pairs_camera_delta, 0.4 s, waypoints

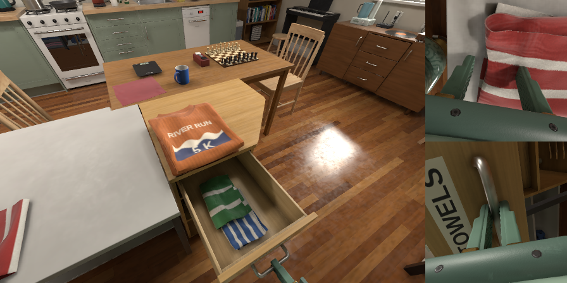R 195 385 532, -42 -35 84, 17 88 45, 12. L -551 319 391, -3 66 75, -43 -69 58, 55. Base. Head 0 46. Camera 1285, 0 -70 -72

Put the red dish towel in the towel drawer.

R: position x=-1 y=-2 z=+1 rotation rx=+0.2 ry=-0.1 rz=+0.1 grip=-6 | L: position x=+0 y=+2 z=+3
